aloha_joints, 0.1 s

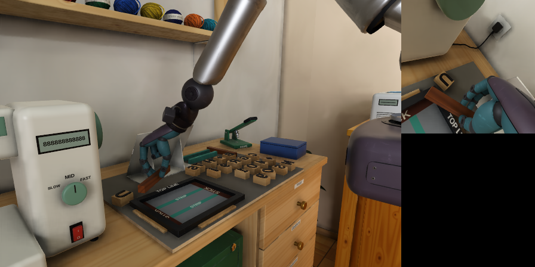R joints -7 47 9 104 -10 -7 -4, 578 166 833, 2 -2 -100, 90 43 1, 14, tips 15 31 124, 24 59 125, 6 60 125, -10 42 57, -22 41 51. Torso joints 684. Base. Camera 63 521 1062, 69 -70 -20, -72 -70 -1
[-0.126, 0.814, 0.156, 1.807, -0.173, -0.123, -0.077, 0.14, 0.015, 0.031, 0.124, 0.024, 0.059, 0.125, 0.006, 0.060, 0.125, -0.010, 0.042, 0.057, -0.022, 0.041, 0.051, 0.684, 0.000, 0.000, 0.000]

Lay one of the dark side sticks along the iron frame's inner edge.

[0.033, 0.833, 0.340, 1.828, -0.345, -0.105, -0.171, 0.00, 0.016, 0.043, 0.121, 0.023, 0.053, 0.123, 0.006, 0.055, 0.123, -0.010, 0.042, 0.057, -0.022, 0.042, 0.050, 0.684, 0.000, 0.000, 0.000]
